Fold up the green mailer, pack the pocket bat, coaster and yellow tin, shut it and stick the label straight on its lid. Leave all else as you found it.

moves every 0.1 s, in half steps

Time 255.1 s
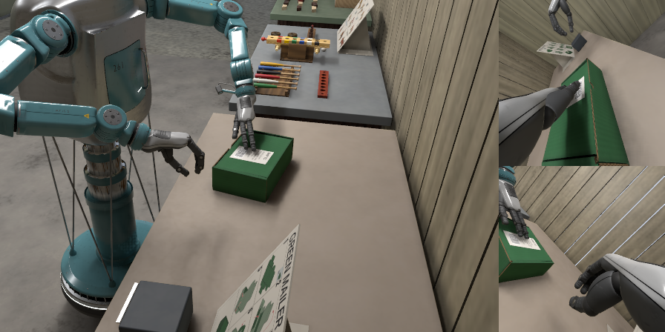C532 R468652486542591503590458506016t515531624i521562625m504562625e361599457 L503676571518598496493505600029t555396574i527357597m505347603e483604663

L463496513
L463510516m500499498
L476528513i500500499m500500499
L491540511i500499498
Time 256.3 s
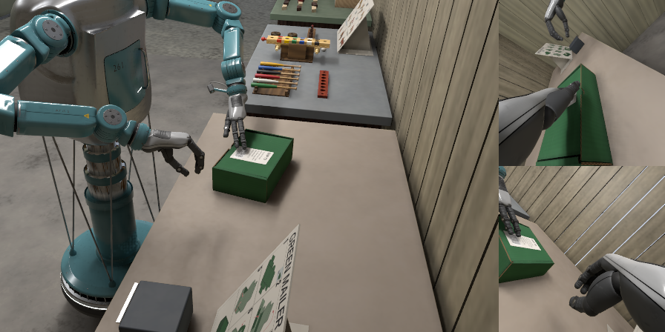C532 R468652486542591503590458506016t515531624i521562625m504562625e361599457 L497677574518598496493505600029t555396574i527357598m505347603e482606667

L500498500
Li500498498
hold
hold
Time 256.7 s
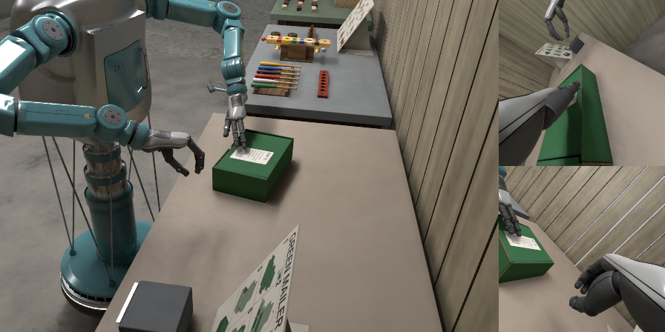C532 R468652486542591503590458506016t515531624i521562625m504562625e361599457 L497677574518598496493505600030t555396574i527356596m505347602e482606667

L499496486i500499498e506492487
L496492471
R500500500 L495498462i500501500
L495510465i500501501
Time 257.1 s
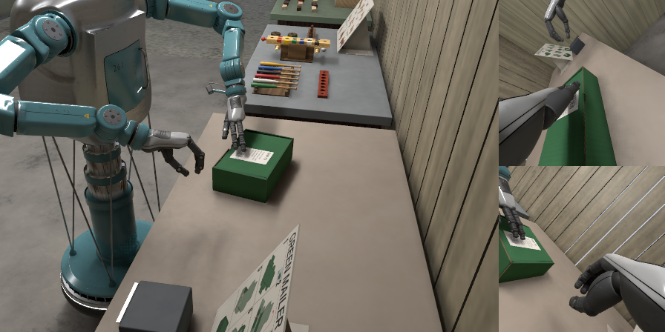C532 R468652486542591503590458506016t515531624i521562625m504562625e361599457 L496677568517598496493505600030t555396574i527356596m504347602e483606663

L499528483
L498538499
L498530506
L499516504i500501501
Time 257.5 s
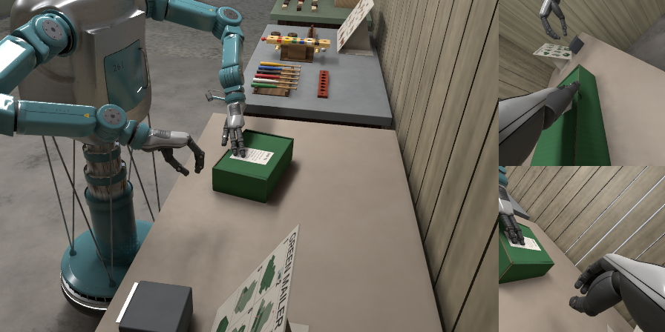C532 R468652486542591503590458506016t515531624i521562625m504562625e361599457 L496681567518598495493507600032t555396574i526355594m503344598e482610661

L500502500i501502503m501503504
L500488497m501504505
L500480497i501503504m501504505
L504476495i500502502
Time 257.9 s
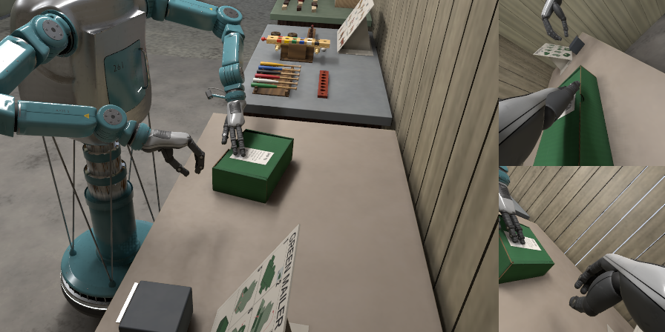C532 R468652486542591503590458506016t515531624i521562625m504562625e361599457 L496679566518598496493506600029t555396574i527357598m504347603e483608660

L529478488i500501500m500501500
L554484480i500499499m500499499
L567496476
L566508477m500499499
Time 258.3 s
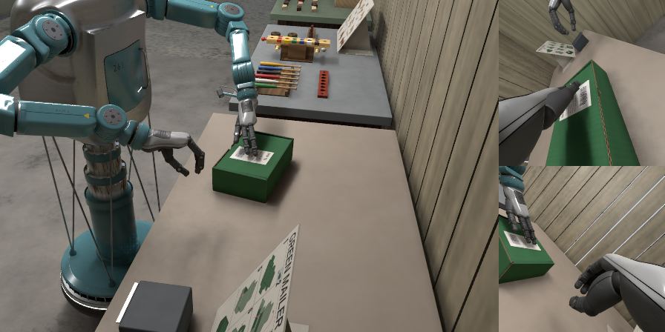C532 R468652486542591503590458506016t515531624i521562625m504562625e361599457 L507676562517598496493505600030t555396574i527356597m504347602e485605655

L543526489e503504469
L514540502e499514486
L500532506
Li500499499
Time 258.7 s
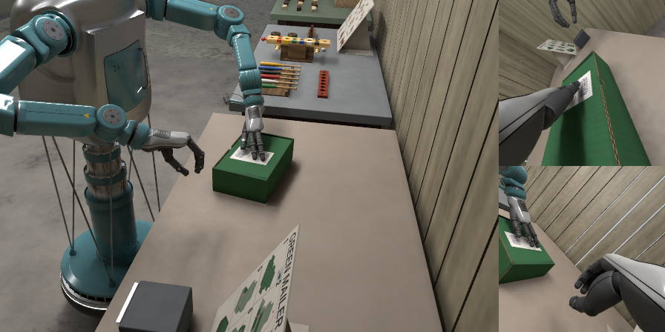C532 R468652486542591503590458506016t515531624i521562625m504562625e361599457 L511681561518598494493507599033t555396574i526354594m504344598e485606651

L499504502
L500490497
L500480497i501502502
L502476501m501504505
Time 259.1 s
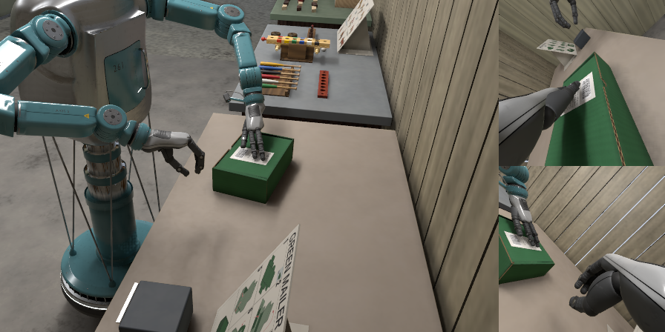C532 R468652486542591503590458506016t515531624i521562625m504562625e361599457 L511679561518598496493506600030t555396574i527355596m504347602e485605651

L508478522m500501502
L517484545i500501501m500499500
L521496559m500499499
L519510558m500499499
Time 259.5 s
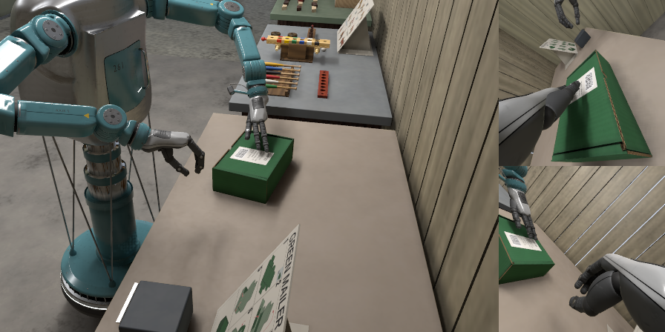C532 R468652486542591503590458506016t515531624i521562625m504562625e361599457 L514676570518598496493505600030t555396574i527356597m505347603e485603658

L512528539m500500499
L505540519m500500499e495514503
L502532507m500500499
L499518504
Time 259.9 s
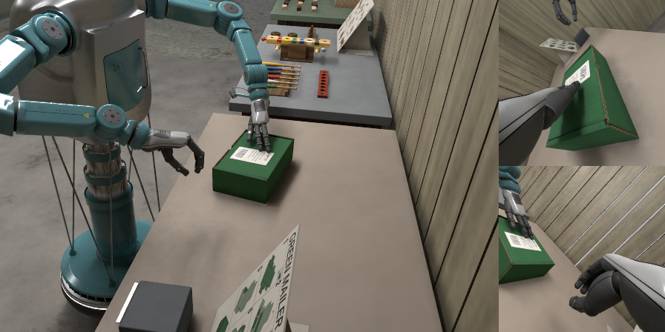C532 R468652486542591503590458506016t515531624i521562625m504562625e361599457 L515681574518598494493507599032t555396574i527354594m504344598e483605661

L500504500
L500490497i500503504
L501480496i500503504
L496476499m501503504
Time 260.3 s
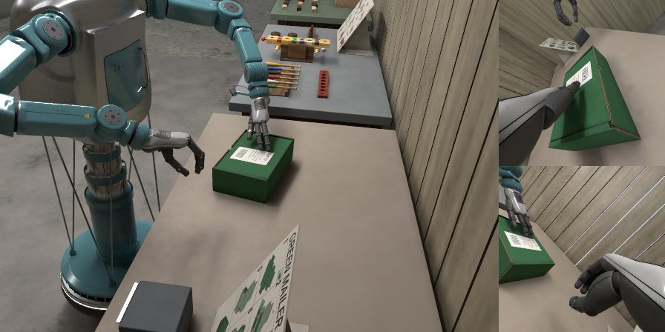C532 R468652486542591503590458506016t515531624i521562625m504562625e361599457 L515678574518598495493506600030t555396574i527357598m504346601e484604661

L471478507i500501500m500501502
L445486519i500499499m500500501
L433496524m500500499
L435510524i500499499
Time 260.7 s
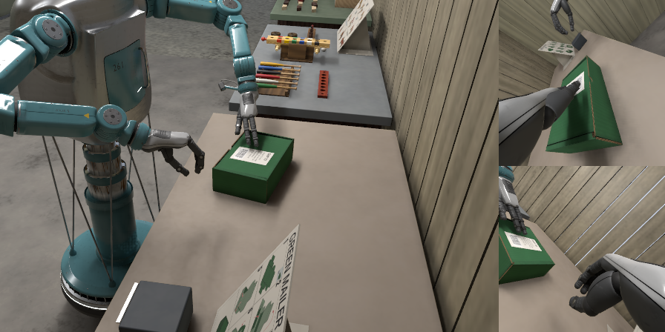C532 R468652486542591503590458506016t515531624i521562625m504562625e361599457 L504676578518598496493505600030t555396574i527356597m505347603e482602667

L459528518m500498498
L483540511m500497497
L498532506
Lm501501501
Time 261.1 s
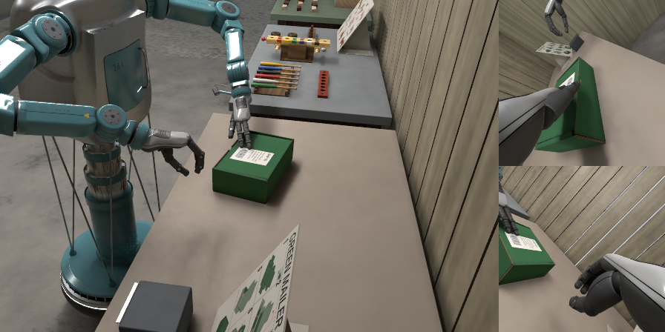C532 R468652486542591503590458506016t515531624i521562625m504562625e361599457 L501681579518598494493507599033t555396574i526354594m503343598e480607671

L500500500m501503503
L501488496i501503504e508482494
L501478496m502504504
L500476497
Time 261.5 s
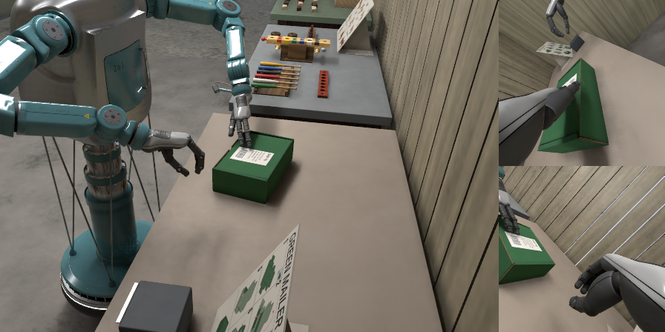C532 R468652486542591503590458506016t515531624i521562625m504562625e361599457 L501678579518598496493506600029t555396574i527357598m505347602e481604670

L498484499i500500499m500501501
Lm499499500
hold
hold
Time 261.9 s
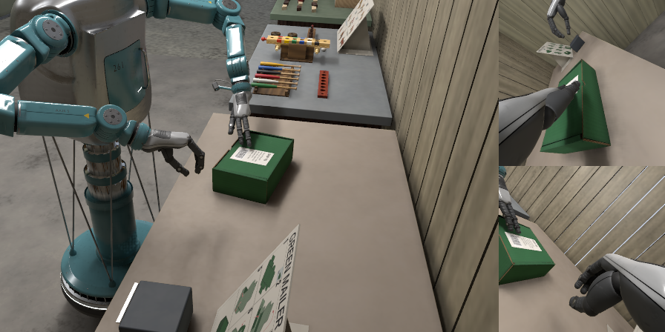C532 R468652486542591503590458506016t515531624i521562625m504562625e361599457 L501677579518598496493505600030t555396574i527357597m504346602e481603670

Rt500497500i500504500m500504500 L503472505m500500499
Rt500492500i500509500m500509500 L506446515499498502500m500501500
Rt500486500i500514500m500514500 L513434534493492502500
Rt500486500i500514500m500514500 L519438552488484505500m500501500
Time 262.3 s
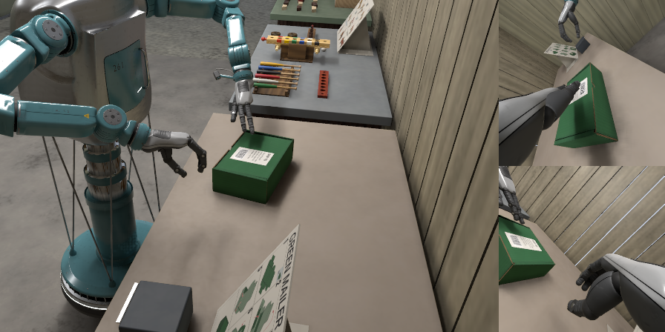C532 R468652486542591503590458506036t515522624i521572625m504572625e361599457 L503667584517598494489508599028t555396574i527357596m504350606e480599675

L526446566484478507500m500501500
L527454570482476509500m500497495
L527460570481474510500
L526462569481476510500
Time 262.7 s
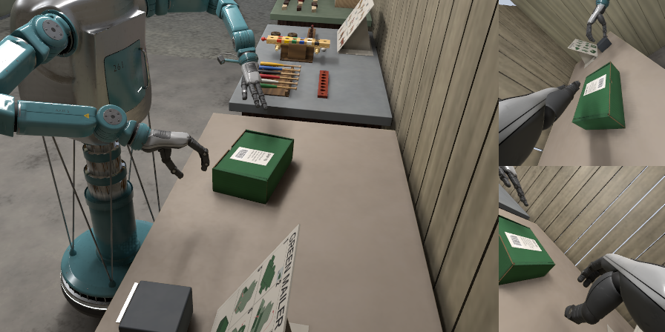C532 R468652486542591503590458506049t515515624i521579625m504579625e361599457 L508657598512598483471520593028t555396574i527357596m504350607e472595691

L524468559484480507500
L518474544488484505500
L511484527493490505500
L506492515497494503500m500501500
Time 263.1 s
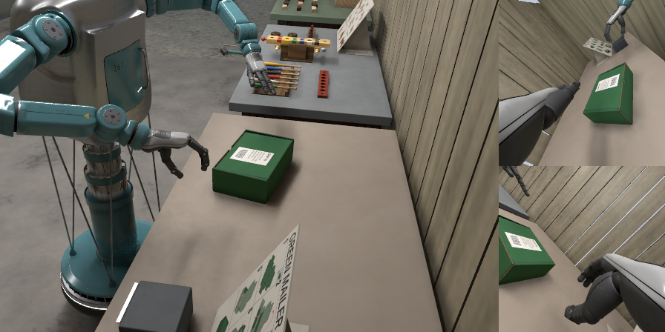C532 R468652486542591503590458506049t515515624i521579625m504579625e361599457 L511652606510597477461526588028t555396574i527357596m504350606e464593699

L502496507m500497496
hold
hold
hold
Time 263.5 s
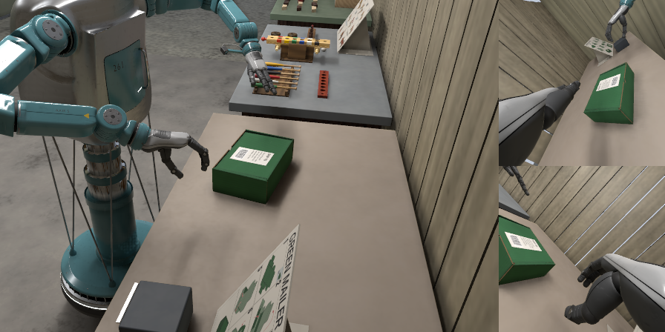C532 R468652486542591503590458506049t515515624i521579625m504579625e361599457 L511652606511597477460526588028t555396574i527357596m504350607e464593700

hold
hold
hold
hold
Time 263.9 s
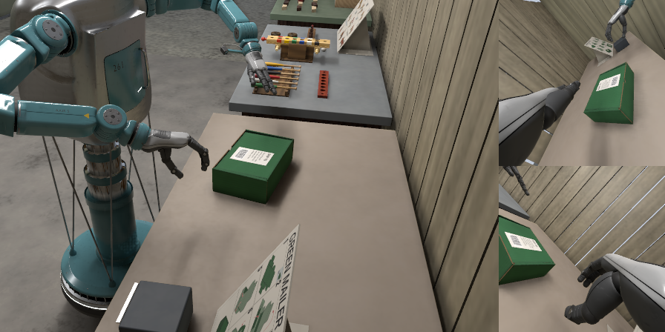C532 R468652486542591503590458506049t515515624i521579625m504579625e361599457 L511652606511597477460526588028t555396574i527357596m504350606e464593700

hold
hold
hold
hold
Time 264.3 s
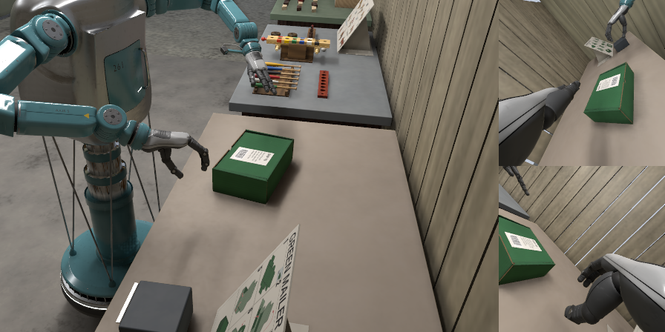C532 R468652486542591503590458506049t515515624i521579625m504579625e361599457 L511652606511597477460526588028t555396574i527357596m504350606e464593700

done
